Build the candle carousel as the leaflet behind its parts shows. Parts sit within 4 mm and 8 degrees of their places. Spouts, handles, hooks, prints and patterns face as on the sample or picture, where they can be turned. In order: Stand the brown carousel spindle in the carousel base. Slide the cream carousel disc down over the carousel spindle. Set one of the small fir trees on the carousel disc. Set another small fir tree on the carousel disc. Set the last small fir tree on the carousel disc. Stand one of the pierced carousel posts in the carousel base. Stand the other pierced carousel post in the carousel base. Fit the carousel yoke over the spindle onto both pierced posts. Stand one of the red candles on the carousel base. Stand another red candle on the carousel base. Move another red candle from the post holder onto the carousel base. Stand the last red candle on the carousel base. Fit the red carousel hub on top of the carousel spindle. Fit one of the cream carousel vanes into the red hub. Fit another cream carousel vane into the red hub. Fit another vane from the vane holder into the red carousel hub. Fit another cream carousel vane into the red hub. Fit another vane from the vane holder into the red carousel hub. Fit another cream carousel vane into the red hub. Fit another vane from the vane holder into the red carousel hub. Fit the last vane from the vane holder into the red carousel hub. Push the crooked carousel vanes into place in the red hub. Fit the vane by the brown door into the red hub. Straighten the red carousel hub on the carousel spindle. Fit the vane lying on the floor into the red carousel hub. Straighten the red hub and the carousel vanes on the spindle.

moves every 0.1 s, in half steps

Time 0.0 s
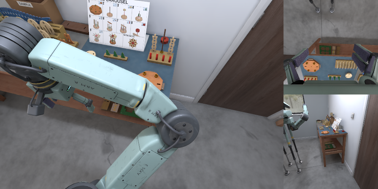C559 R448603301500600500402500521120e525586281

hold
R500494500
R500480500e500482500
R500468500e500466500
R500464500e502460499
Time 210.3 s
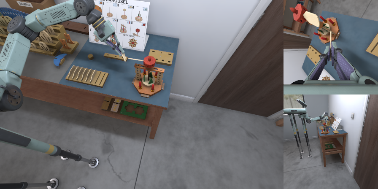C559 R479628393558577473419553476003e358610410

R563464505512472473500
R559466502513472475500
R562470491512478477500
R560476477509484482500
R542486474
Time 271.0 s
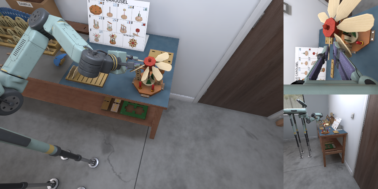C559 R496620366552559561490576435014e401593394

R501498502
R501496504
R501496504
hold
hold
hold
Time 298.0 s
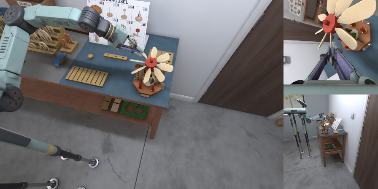C559 R502619382578563498440574469003e368596406

R503500501496500506500
R503500501
R502502499
R502502499501500497500
R499504498504500492500
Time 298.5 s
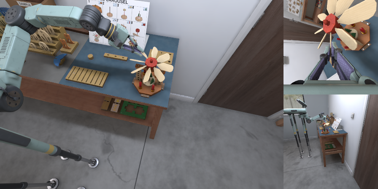C559 R502619382577563498439573469003e369596406

R499504498504500492500
R499504496
R501502496499502503500
hold
hold
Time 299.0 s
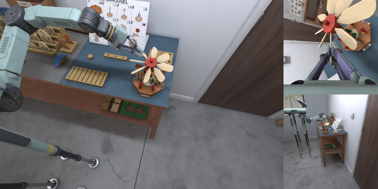C559 R502619382579562498441574469003e368597406

hold
R501498496505496503500
R498496494508492504500e510484493
R498494492508490506500e515488493
R498496494508492504500e514498498
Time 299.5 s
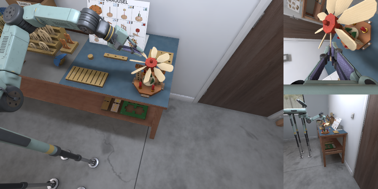C559 R501618381577564505440574470003e369594405

R502500499497502499500
R506506504488514495500
R506512511483520493500
R507510508485520492500
R503502501497504497500
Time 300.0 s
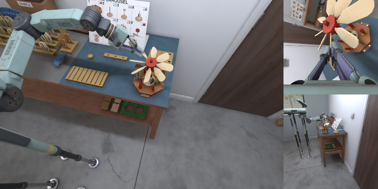C559 R503620382579560490440574469003e369605409

R498494492509488503500
R496490487517480507500
R496492489515482508500e516458484
R499498498503496503500e514516504
R504506505491512497500e504558518
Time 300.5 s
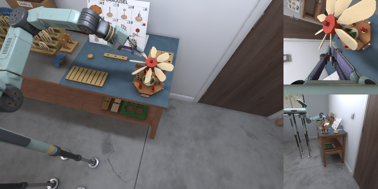C559 R502619381577563502440574470003e371599407

R505510509486518494500
R506508506487516494500
R504500499497504499500
R498496494507492502500
R498496492509490503500
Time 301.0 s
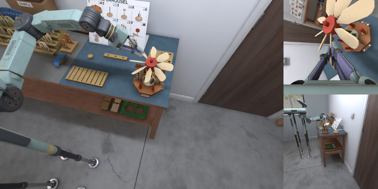C559 R502619381579562496440574470003e370606409

hold
hold
hold
R499498496506490504500
R498496492508484506500
